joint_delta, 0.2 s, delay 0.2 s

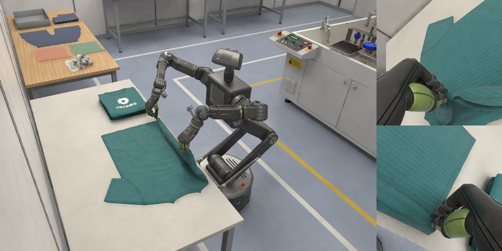R joints 117 36 -111 103 -88 72 -115, 482 -132 67, -30 0 -95, 95 0 -30, 0, tips 16 41 125, 21 53 127, 4 51 125, -12 47 122, -27 49 110. L joints -33 124 40 92 103 -63 30, 517 363 167, -10 -1 -99, -99 -6 10, 0, tips 14 -41 125, 21 -53 126, 3 -50 125, -13 -47 122, -28 -49 110. Torso joints 248. Base. Camera 1151 1545 1274, -39 -71 -58, -88 47 2

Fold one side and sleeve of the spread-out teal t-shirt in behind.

R488479491445533501457500t506541475i497473486m501489494r500500500l500500500 L411566508409516546499501t506457474i498526487m502511494r500500500l500500500 B500500500
